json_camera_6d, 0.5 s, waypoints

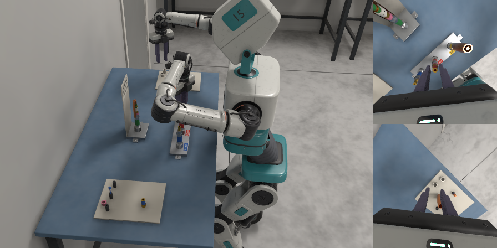R -139 -366 2147, -1 79 62, 87 -30 40, 35. L -22 -63 1722, -1 78 62, 62 -48 62, 28. Base. Camera 2008, 1 -78 -62
{"right": {"position": [-0.139, -0.366, 2.147], "rotation": [-0.499, -0.542, 0.676, 0.866, -0.300, 0.399], "gripper": 0.035}, "left": {"position": [-0.022, -0.063, 1.722], "rotation": [-0.787, -0.390, 0.478, 0.617, -0.482, 0.622], "gripper": 0.028}, "base": [0.000, 0.000, 0.000]}

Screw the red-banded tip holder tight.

{"right": {"position": [-0.139, -0.366, 2.147], "rotation": [-0.500, -0.542, 0.676, 0.866, -0.300, 0.400], "gripper": 0.035}, "left": {"position": [-0.022, -0.061, 1.724], "rotation": [-0.921, 0.235, -0.312, -0.390, -0.577, 0.717], "gripper": 0.028}, "base": [0.000, 0.000, 0.000]}
